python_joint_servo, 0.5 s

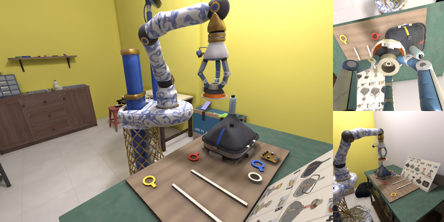R joints -77 -42 -94 84 -42 92 -33, 338 -362 326, -1 0 -100, 97 23 0, 40, tips 0 -28 146, 24 14 146, -24 14 146. Torso joints 493. Base. Camera 293 -995 435, -22 92 -32, 97 22 -6
arm.servo_j([-1.346, -0.729, -1.648, 1.469, -0.727, 1.601, -0.583])
arm.gripper.move(0.040)
arm.move_thumb(0.000, -0.028, 0.146)
arm.move_index(0.024, 0.014, 0.146)
arm.move_middle(-0.024, 0.014, 0.146)
torso.move(0.493)
base.move(0.000, 0.000, 0.000)

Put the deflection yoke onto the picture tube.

arm.servo_j([-1.592, -0.750, -1.642, 1.407, -0.751, 1.641, -0.662])
arm.gripper.move(0.026)
arm.move_thumb(0.000, -0.008, 0.137)
arm.move_index(-0.002, -0.001, 0.132)
arm.move_middle(0.002, -0.001, 0.131)
